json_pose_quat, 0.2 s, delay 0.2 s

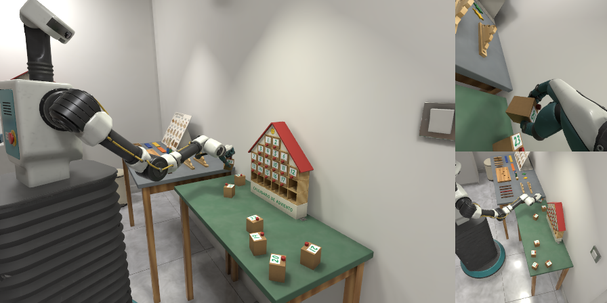R 763 -163 121, 56 -8 -82, 73 51 45, 36, tips 15 21 124, 23 73 125, 7 73 125, -9 41 58, -21 40 53. Base. Camera -273 -952 506, 77 59 -24, 61 -79 -2
{"arm": {"position": [0.763, -0.163, 0.121], "rotation": [0.276, 0.483, 0.823, 0.112], "gripper": 0.036, "thumb": [0.015, 0.021, 0.124], "index": [0.023, 0.073, 0.125], "middle": [0.007, 0.073, 0.125], "ring": [-0.009, 0.041, 0.058], "little": [-0.021, 0.040, 0.053]}, "base": [0.000, 0.000, 0.000]}

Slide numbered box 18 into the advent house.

{"arm": {"position": [0.748, -0.198, 0.139], "rotation": [0.212, 0.615, 0.710, 0.271], "gripper": 0.022, "thumb": [0.017, 0.038, 0.120], "index": [0.023, 0.064, 0.123], "middle": [0.006, 0.064, 0.122], "ring": [-0.010, 0.042, 0.057], "little": [-0.021, 0.041, 0.051]}}
